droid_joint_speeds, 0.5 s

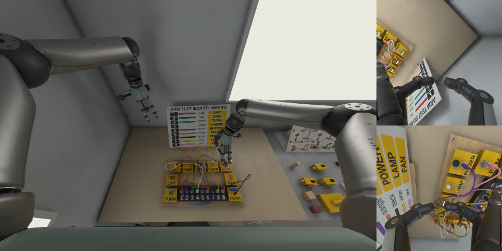R joints 84 39 -108 91 -61 6 -54, 525 -175 148, -7 22 -97, -96 -29 0, 16, tips 0 -18 129, 23 102 130, 0 16 131, -23 102 130. L joints 111 23 -124 67 -74 28 -13, 659 239 340, 0 -1 -100, 82 57 0, 16, tips 0 18 129, 23 -103 129, 0 -16 131, -23 -103 129. Torso joints 839. Base. Head 0 49. Camera 135 0 803, 66 0 -75, 0 -100 0

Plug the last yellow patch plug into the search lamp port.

[0.31, 0.22, -0.02, -0.12, -0.33, 0.11, 0.45, 0.88, 0.000, 0.000, 0.000, 0.000, 0.000, 0.000, 0.000, 0.000, 0.000, 0.000, 0.000, 0.000, -0.02, 0.01, 0.00, 0.00, 0.02, -0.02, 0.01, 0.87, 0.000, 0.000, 0.000, 0.000, 0.000, 0.000, 0.000, 0.000, 0.000, 0.000, 0.000, 0.000, 0.011, 0.000, 0.000, 0.000, 0.00, 0.00]
